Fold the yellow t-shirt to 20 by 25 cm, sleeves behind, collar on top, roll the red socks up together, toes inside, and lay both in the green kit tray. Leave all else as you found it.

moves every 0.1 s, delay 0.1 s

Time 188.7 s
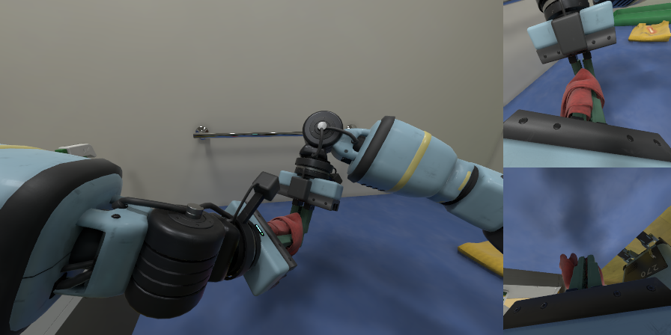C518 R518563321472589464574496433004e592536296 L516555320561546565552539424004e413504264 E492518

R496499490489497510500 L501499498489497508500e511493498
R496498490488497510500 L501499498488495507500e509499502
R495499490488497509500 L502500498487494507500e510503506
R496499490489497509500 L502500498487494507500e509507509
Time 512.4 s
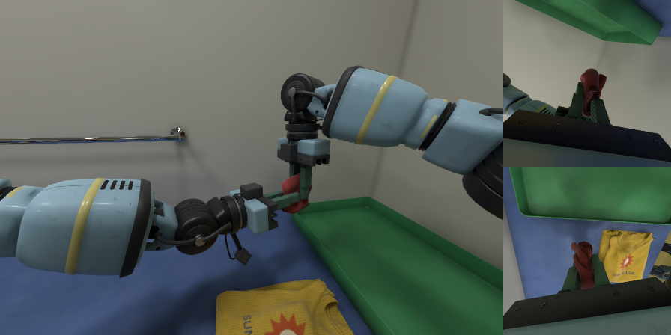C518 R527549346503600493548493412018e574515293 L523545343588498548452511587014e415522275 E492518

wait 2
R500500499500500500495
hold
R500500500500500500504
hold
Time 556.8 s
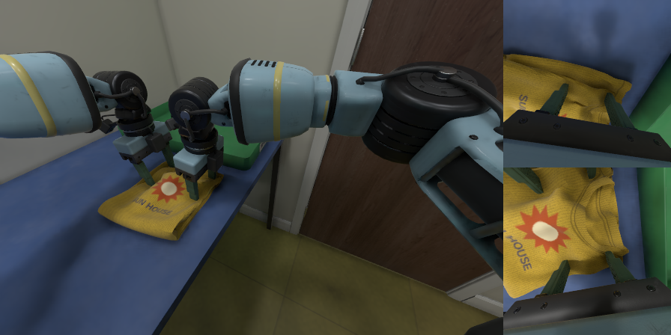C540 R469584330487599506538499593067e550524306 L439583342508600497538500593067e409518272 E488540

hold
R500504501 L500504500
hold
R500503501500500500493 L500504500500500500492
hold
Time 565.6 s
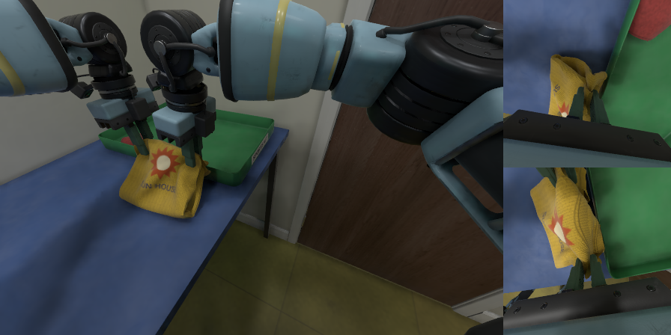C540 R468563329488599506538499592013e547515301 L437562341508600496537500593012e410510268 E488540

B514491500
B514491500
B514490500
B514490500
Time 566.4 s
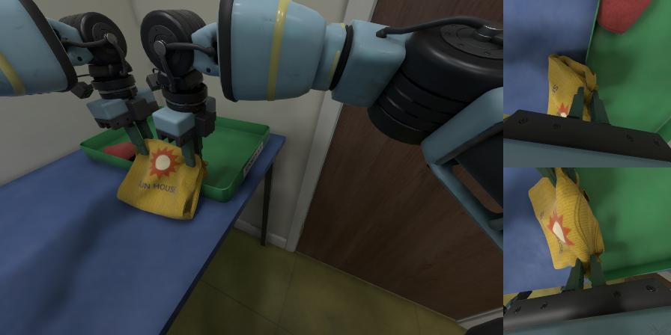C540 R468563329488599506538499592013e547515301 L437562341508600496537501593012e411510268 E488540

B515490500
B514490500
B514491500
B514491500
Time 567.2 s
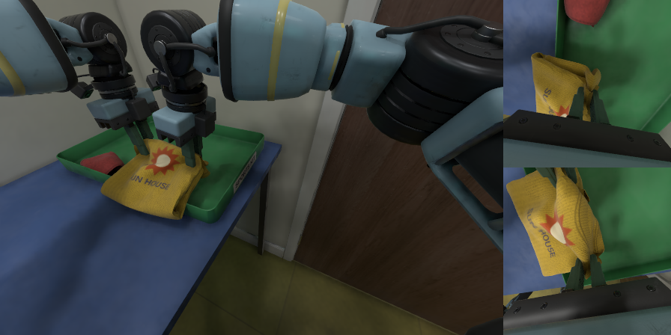C540 R468563329487599506538499592013e547515301 L437562341508600496537501593012e410510268 E488540

B512492500
B512492500
B511492500
B511493501
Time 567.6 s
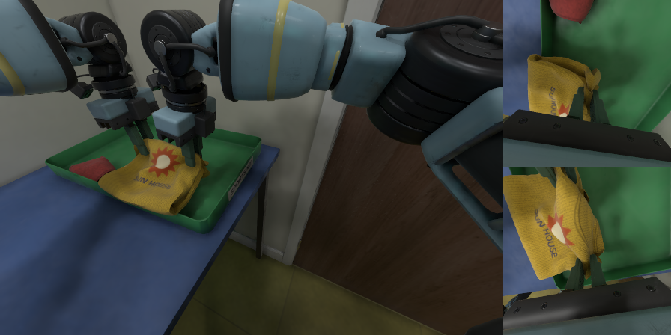C540 R468563329488599506538499592013e547515301 L437562341508600496537500593012e411510268 E488540

B511493500
B510494500
B509494500
B508494500
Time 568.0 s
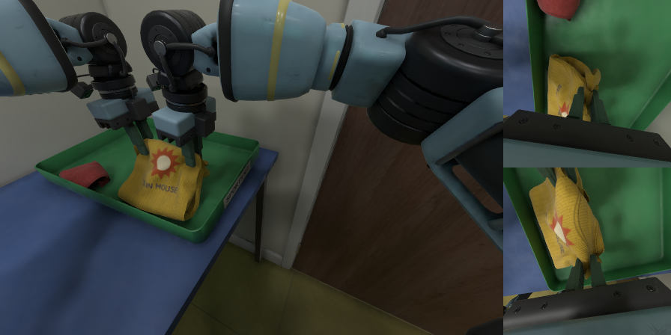C540 R468563329488599506538499592013e547515301 L437563341508600496537501593012e410510268 E488540

B508495500
B507495500
B506496500
B505496500
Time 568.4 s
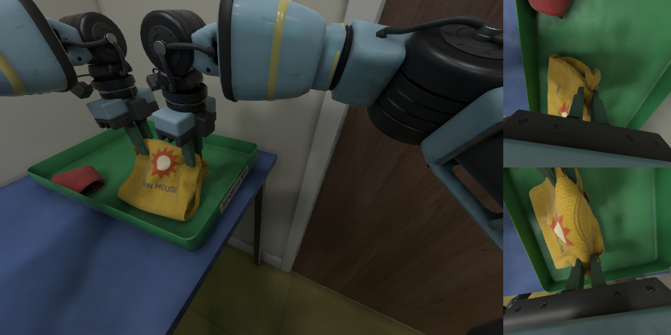C540 R468563329488599506538499592013e547515301 L437563341508600496537501593012e411510268 E488540

B505497500
B504498500
B503498500
B502498500
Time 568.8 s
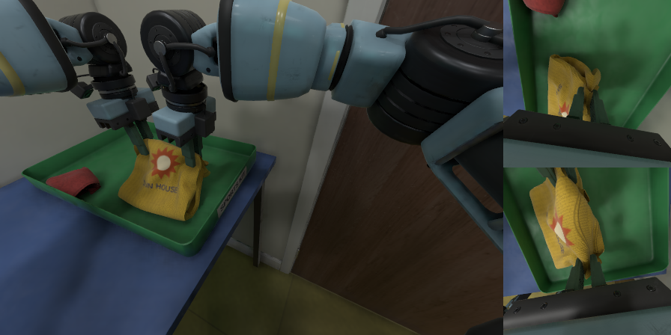C540 R468563329488599506538499592013e547515302 L437563341508600496537501593012e411510269 E488540

hold
hold
hold
hold
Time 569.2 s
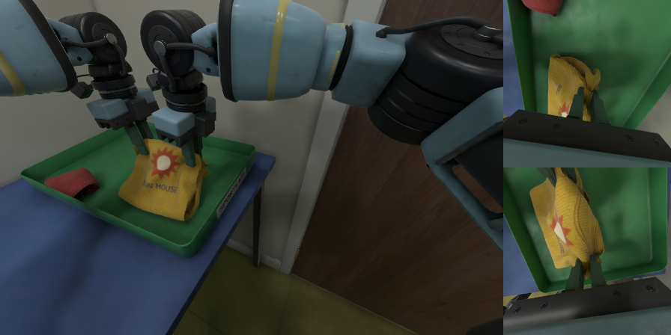C540 R468563329488599506538499592013e547515302 L437562341508600496537500593012e411510269 E488540

hold
R501501502501500499500 L501500502501500499500
R502501504503500499500 L502501504503500499500
R502501505504500499500 L502501504503500499500
R502501505504501498500 L502501504504500498500
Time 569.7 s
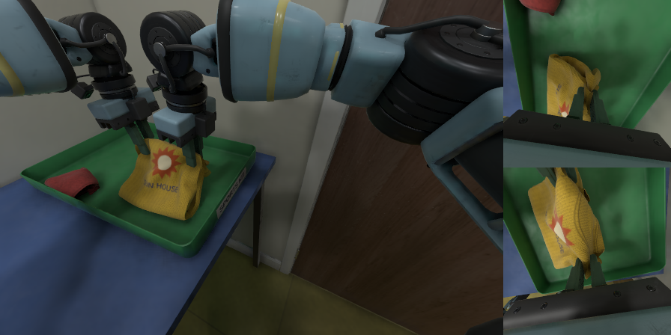C540 R468564330488599508538497592013e547515302 L438563341509600498537498593012e410510269 E488540

R502502505504501498500 L502501505504500498500
R502502505504501498500 L502502506504500498500
R503502506505501498500 L504502506505500497500
R503503507505500497500 L503502506505499497500
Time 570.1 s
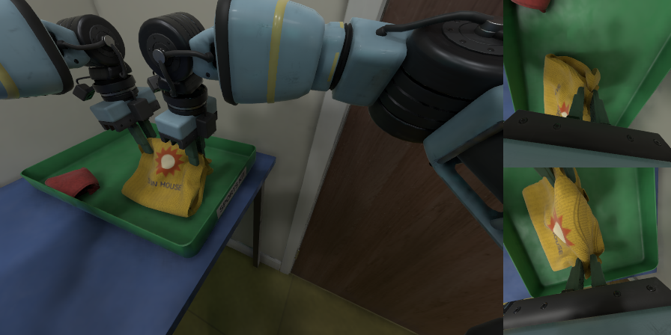C540 R469564332491599513539491592013e547514302 L439563344511599504537492593012e409511268 E488540

R503503506505500497500 L502502506505499498500
R503503506506501498500 L503503506506500498500
R503503506506501498500 L503503506506500497500
R503503507506501497500 L502503507506499497500
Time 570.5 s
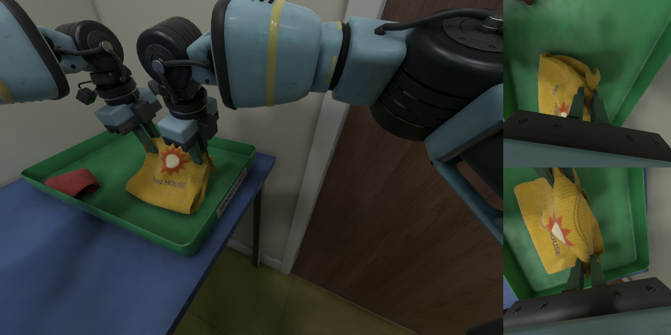C540 R470565335495598521539483590013e547513301 L440564346515598511536484592012e406511267 E488540

R502504507506501497500 L502504507506499497500
R502504506506501497500 L503503506506500497500
R502504505506501497500 L503503505506500497500
R502504506506501497500 L502504506506500497500
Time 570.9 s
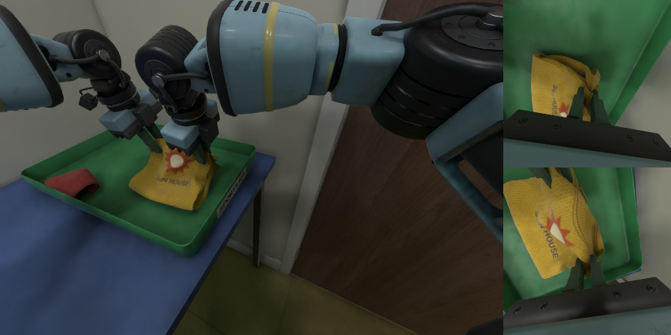C540 R471567338499596529540474588012e546513301 L441566349519596520534475590012e403512266 E488540

R502505506506501497500 L502505506506499497500
R502506506505501498500 L502506506505499497500
R502506505505501498500 L502506505505500498500
R502506505505501497500 L501506505505500498500
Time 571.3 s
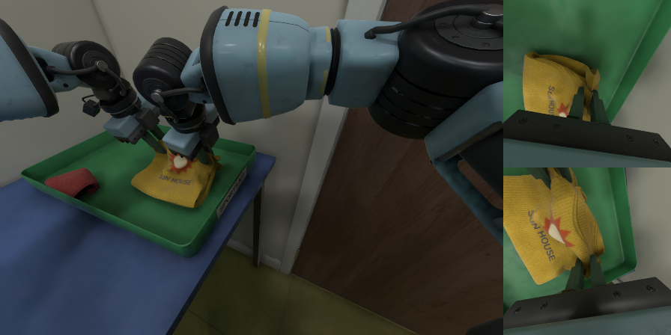C540 R472569340503593537540465585012e545512300 L442568351522594528532466588012e401513265 E488540

R502505504506500497500 L501505504506499497500
R501505504505500498500 L501506503506499497500
R501506502504501498500 L501506502504500498500
R501507501 L500506501502500499500
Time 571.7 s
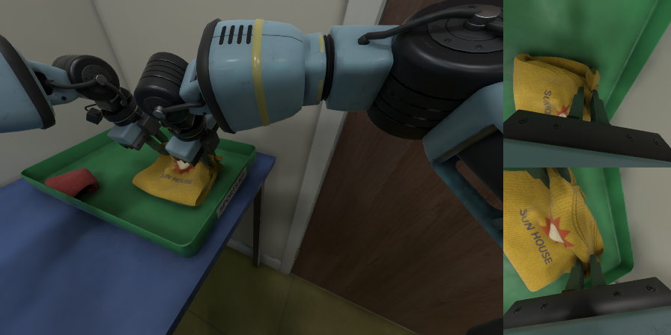C540 R473572342506590543539458582012e544512300 L443570353525590535530458586012e398515264 E488540

R500507499 L500506500
R499506499 L499507499
R499506498 L499507498
R499506498 L499506497
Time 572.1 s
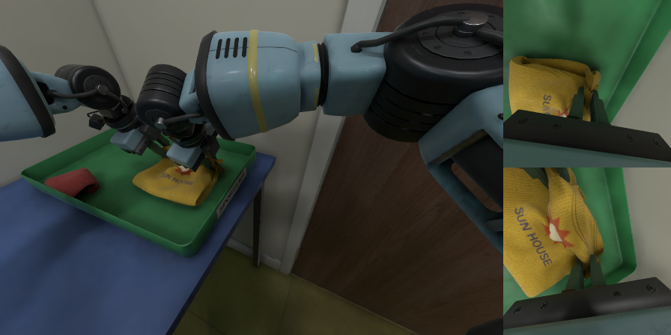C540 R473574342507589545539456581012e543513300 L443573353526590536530457585012e397516264 E488540

R499505497 L499505497
R499504497 L498504497500500500500
R499504497500500500500 L498504497
R499504497 L498504497499500500500
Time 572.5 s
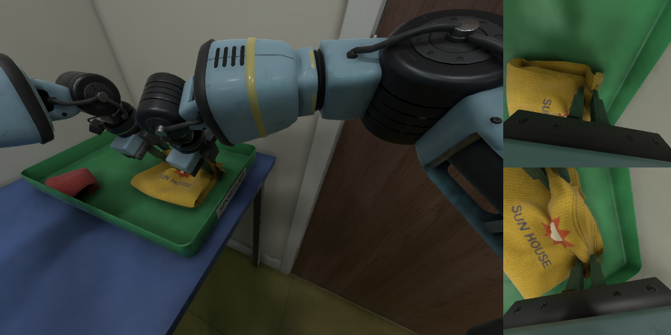C540 R472577341507589545539456581012e543514300 L442575352526590536530457585012e395516263 E488540

R499504496499500500500 L499504496
R498503496 L499503496
L499501498500500501500
hold
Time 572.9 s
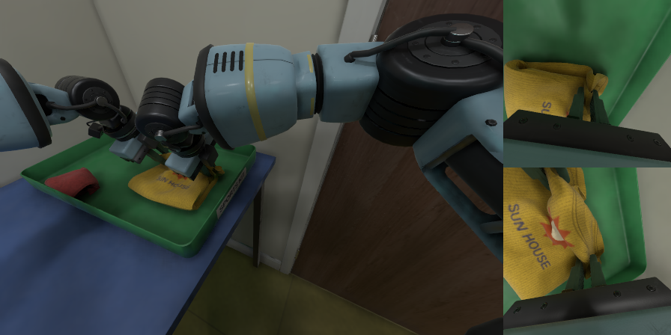C540 R472578339507590544539457582012e542515301 L441577350526590535530458586012e394517262 E488540

hold
hold
hold
R500501499 L500501499
R500501498500500500500 L499501498
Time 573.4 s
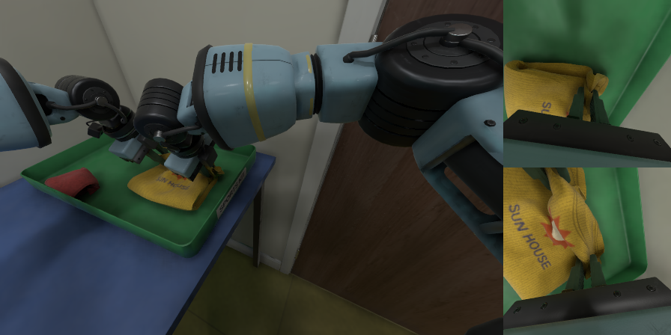C540 R472578339507590544539457582012e542515301 L441577350525590535530458586012e395516262 E488540

R500502498 L499501498
R499502497500500501500 L499501497499500500500
R499502497 L498501497
R499501496499500500500 L498501496
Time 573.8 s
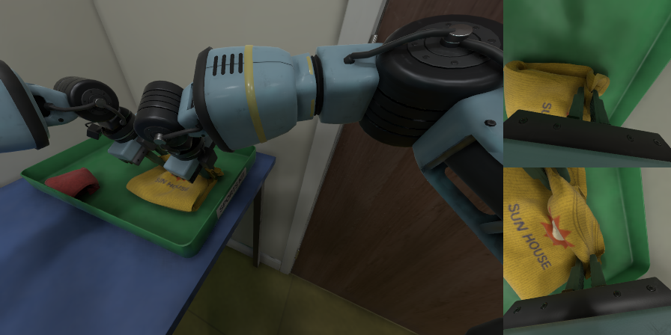C540 R471579338506590544539458582012e542515301 L441577349525591534530459586012e394516262 E488540

R498502496 L498502496
R498502496499500500500 L498502496499501500500
R499502496499500501500 L498502496498501501500
R499502496498499501500 L498503496498500501500
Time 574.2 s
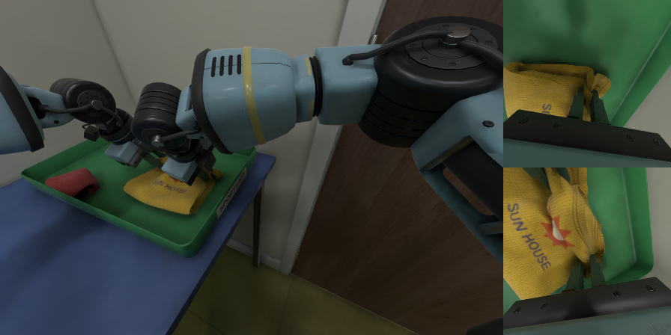C540 R471579336506591542539459582012e542515301 L440578347525591533531460586012e393516261 E488540

R498503496497499501500 L499503496498500501500
R498503496497500501500 L498502496498500501500
R498503496498500501500 L498502496498500501500
R499502497498500501500 L498503497498500501500
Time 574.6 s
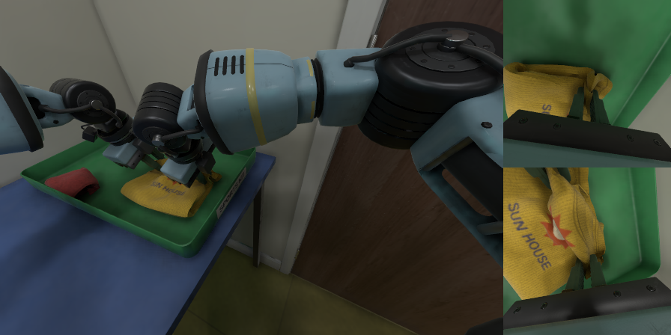C540 R470580334504592539540463584012e543516301 L440579346523592530532463587012e393516261 E488540

R499502497 L499503497498500501500
R499502498499500500500 L499503498498500501500
R499502498499499500500
hold
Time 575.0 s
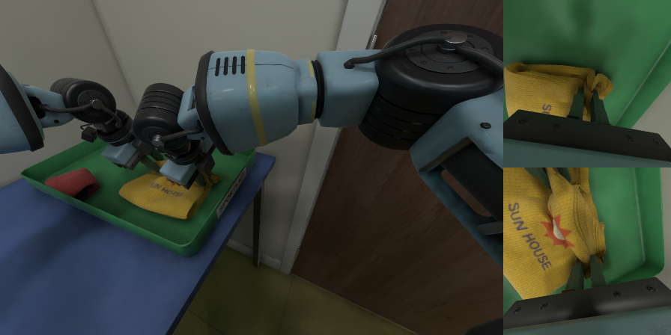C540 R470581333503593537540465585012e543517301 L439579345522593528532466588012e393516261 E488540

hold
hold
R499501501498500501500 L499503500497501501500
R500502501495500502500 L499503500495501502500
R500502501494499503500 L500504500494501503500
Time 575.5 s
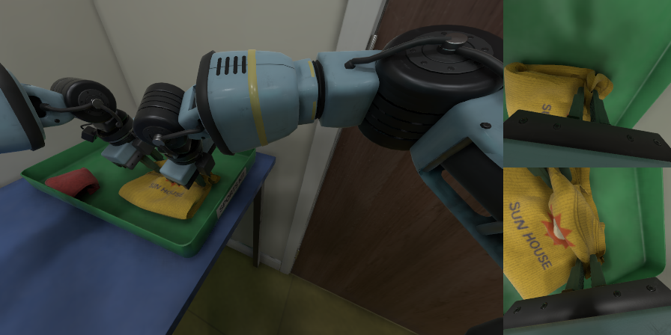C540 R469581333502593536540466585012e543517302 L439579345522594527533467589012e394516262 E488540

R500502501493499503500 L500504500493501504500
R500503501492499504500 L500504500491501504500
R500503501491498504500 L500504501490501504500
R500503502490498504500 L500504501490501505500
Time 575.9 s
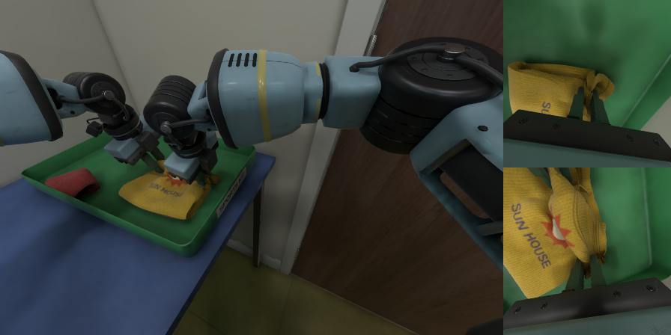C540 R469581334497596527540477589012e546519303 L439579345518597517535477591012e399517265 E488540

R500503502490499504500 L500504501490501505500
R499503501491499504500 L499505501491500505500
R499504501492499504500 L499505500492501504500
R500503501493499503500 L500504500493501504500
